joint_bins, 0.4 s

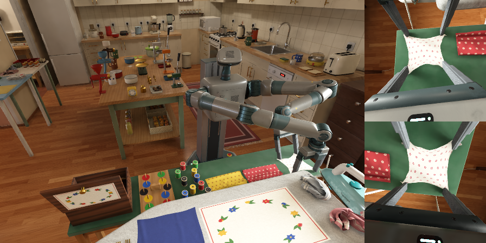R joints 100 -18 -109 39 -67 84 -122, 688 177 813, 0 0 -100, 8 100 0, 121. L joints 106 42 -108 133 67 -79 98, 555 183 817, 44 2 -90, 5 -100 0, 115. Torso joints 526. Base. Camera 1226 -654 1633, -81 23 -54, 29 96 -3

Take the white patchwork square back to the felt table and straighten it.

128 128 128 128 128 128 128 242 128 128 128 127 129 128 128 234 128 128 128 128
